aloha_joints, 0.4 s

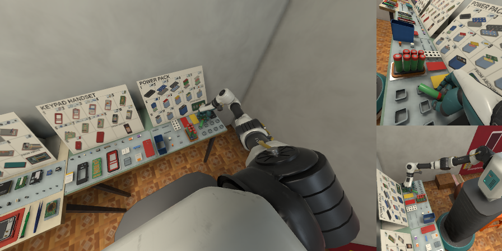R joints 29 36 37 -107 79 101, 469 -377 827, -18 19 -97, 72 70 0, 14, tips 15 26 124, 15 67 125, 7 43 74, -10 41 66, -21 40 59. Torso joints 414. Base. Head -29 54. Camera 59 -40 1506, 50 -28 -82, -48 -88 0
[0.506, 0.627, 0.641, -1.871, 1.375, 1.768, 0.15, 0.015, 0.026, 0.124, 0.015, 0.067, 0.125, 0.007, 0.043, 0.074, -0.010, 0.041, 0.066, -0.021, 0.040, 0.059, 0.414, 0.000, 0.000, 0.000, -0.500, 0.950]

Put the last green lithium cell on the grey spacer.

[0.503, 0.626, 0.645, -1.871, 1.375, 1.771, 0.07, 0.015, 0.031, 0.124, 0.015, 0.062, 0.125, 0.007, 0.043, 0.074, -0.010, 0.041, 0.066, -0.021, 0.040, 0.059, 0.414, 0.000, 0.000, 0.000, -0.498, 0.951]
